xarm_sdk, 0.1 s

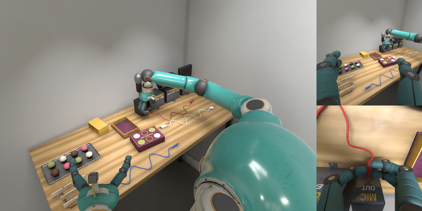R 648 -207 42, 9 0 -100, 9 100 0, 5, tips 0 -13 129, 12 10 131, -12 10 131. L 358 301 257, 77 -63 -7, -64 -77 -8, 126, tips 0 75 145, 12 -74 147, -12 -74 147. Base. Camera 1 481 669, 54 -66 -53, -78 -62 -2
right.set_servo_cartesian([648.1, -206.7, 42.0, 179.8, 5.1, 175.1])
right.set_gripper_position(36)
right.move_thumb(0.0, -12.5, 128.9)
right.move_index(11.5, 9.9, 130.8)
right.move_middle(-11.5, 10.0, 130.6)
left.set_servo_cartesian([358.0, 301.2, 256.8, -131.3, -83.9, -88.4])
left.set_gripper_position(850)
left.move_thumb(0.0, 75.2, 145.4)
left.move_index(11.5, -74.1, 146.5)
left.move_middle(-11.5, -74.1, 146.5)
base.move(0.0, 0.0, 0.0)

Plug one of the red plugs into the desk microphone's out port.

right.set_servo_cartesian([651.4, -207.6, 41.0, 179.8, 5.1, 175.1])
right.set_gripper_position(0)
right.move_thumb(0.0, 6.4, 114.9)
right.move_index(11.5, -7.1, 120.2)
right.move_middle(-11.5, -7.0, 119.6)
left.set_servo_cartesian([357.9, 301.1, 256.8, -131.3, -83.9, -88.4])
base.move(0.0, -0.1, 0.0)
